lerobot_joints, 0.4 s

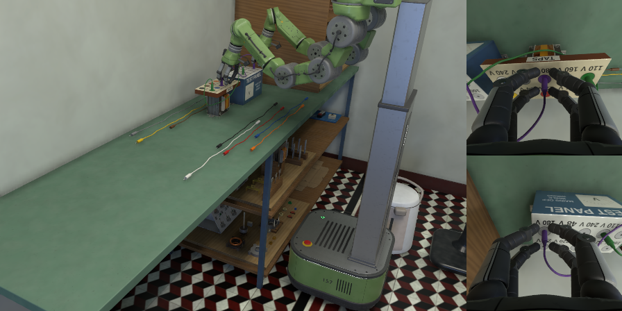R joints 11 16 54 53 134 135 26, 640 -285 177, 29 2 -96, -8 100 0, 12, tips 18 -14 146, 18 14 146, -18 15 146, -18 -15 146. L joints -13 24 34 69 122 141 42, 639 76 169, 29 -2 -96, 9 100 0, 13, tips 18 15 147, 18 -14 147, -18 -15 146, -18 15 146. Torso joints 686. Base. Camera -277 1800 742, 40 -80 -44, -89 -46 3
{"right_j1.pos": 10.8, "right_j2.pos": 15.8, "right_j3.pos": 53.8, "right_j4.pos": 53.1, "right_j5.pos": 134.3, "right_j6.pos": 134.8, "right_j7.pos": 26.2, "right_grip.pos": 10, "right_thumb_x.pos": 18.4, "right_thumb_y.pos": -14.4, "right_thumb_z.pos": 146.5, "right_index_x.pos": 18.4, "right_index_y.pos": 14.0, "right_index_z.pos": 146.3, "right_middle_x.pos": -18.4, "right_middle_y.pos": 15.2, "right_middle_z.pos": 146.4, "right_ring_x.pos": -18.4, "right_ring_y.pos": -15.4, "right_ring_z.pos": 146.2, "left_j1.pos": -13.4, "left_j2.pos": 23.8, "left_j3.pos": 33.7, "left_j4.pos": 69.0, "left_j5.pos": 122.4, "left_j6.pos": 141.3, "left_j7.pos": 42.0, "left_grip.pos": 10, "left_thumb_x.pos": 18.4, "left_thumb_y.pos": 14.7, "left_thumb_z.pos": 146.9, "left_index_x.pos": 18.4, "left_index_y.pos": -14.3, "left_index_z.pos": 146.6, "left_middle_x.pos": -18.4, "left_middle_y.pos": -15.0, "left_middle_z.pos": 146.0, "left_ring_x.pos": -18.4, "left_ring_y.pos": 15.1, "left_ring_z.pos": 146.1, "t1.pos": 686.4, "forward.pos": 0.0, "left.pos": 0.0, "turn_left.pos": 0.0}

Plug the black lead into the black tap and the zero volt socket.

{"right_j1.pos": 10.8, "right_j2.pos": 15.8, "right_j3.pos": 53.8, "right_j4.pos": 53.0, "right_j5.pos": 134.2, "right_j6.pos": 134.8, "right_j7.pos": 26.2, "right_grip.pos": 12, "right_thumb_x.pos": 18.4, "right_thumb_y.pos": -14.9, "right_thumb_z.pos": 146.5, "right_index_x.pos": 18.4, "right_index_y.pos": 15.4, "right_index_z.pos": 146.4, "right_middle_x.pos": -18.4, "right_middle_y.pos": 14.9, "right_middle_z.pos": 146.4, "right_ring_x.pos": -18.4, "right_ring_y.pos": -15.3, "right_ring_z.pos": 146.2, "left_j1.pos": -13.5, "left_j2.pos": 23.7, "left_j3.pos": 33.7, "left_j4.pos": 69.1, "left_j5.pos": 122.4, "left_j6.pos": 141.3, "left_j7.pos": 42.0, "left_grip.pos": 11, "left_thumb_x.pos": 18.4, "left_thumb_y.pos": 15.1, "left_thumb_z.pos": 146.9, "left_index_x.pos": 18.4, "left_index_y.pos": -15.4, "left_index_z.pos": 146.7, "left_middle_x.pos": -18.4, "left_middle_y.pos": -15.6, "left_middle_z.pos": 147.1, "left_ring_x.pos": -18.4, "left_ring_y.pos": 16.1, "left_ring_z.pos": 147.1, "t1.pos": 686.8, "forward.pos": -0.1, "left.pos": 0.0, "turn_left.pos": 0.0}
